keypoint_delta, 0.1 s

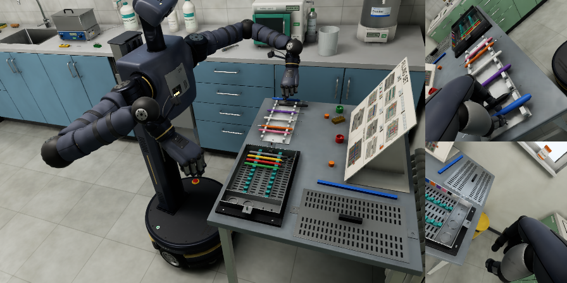R -131 624 665, 0 100 0, 86 0 -51, 5, tips 15 32 124, 15 62 125, 6 43 74, -10 40 66, -22 39 59. L 239 793 1284, 2 100 3, 37 -3 93, 0, tips 15 -37 125, 16 -57 126, 6 -44 67, -9 -41 59, -21 -40 54. Base. Camera 1707, -8 61 79, 99 13 0

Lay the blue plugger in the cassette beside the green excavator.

R500500500496500502503500497t500500500i500500500m500500500l500500500 L496480491t501491497i501509497m500499498r499499499l500500500
